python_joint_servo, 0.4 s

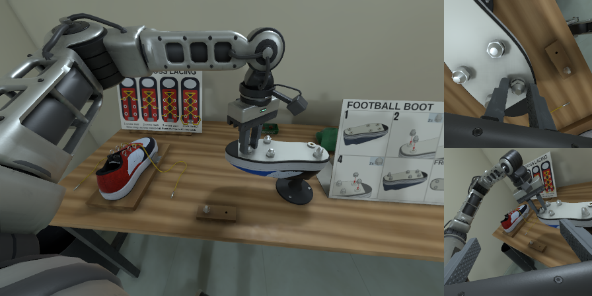R joints 22 41 31 134 -59 84 9, 299 -191 340, 28 95 -16, 88 -32 -37, 110. L joints 110 30 -97 98 -72 91 -53, 430 98 188, 0 0 -100, -87 49 0, 26. Torso joints 343. Base. Camera 119 35 428, 72 32 -62, 41 -91 0
right.servo_j([0.388, 0.723, 0.541, 2.344, -1.031, 1.467, 0.162])
right.gripper.move(0.110)
left.servo_j([1.927, 0.529, -1.698, 1.718, -1.260, 1.584, -0.917])
left.gripper.move(0.026)
torso.move(0.343)
base.move(0.000, 0.000, 0.000)

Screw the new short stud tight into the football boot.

right.servo_j([0.389, 0.724, 0.540, 2.344, -1.031, 1.467, 0.162])
left.servo_j([2.000, 0.518, -1.791, 1.717, -1.202, 1.521, -0.029])
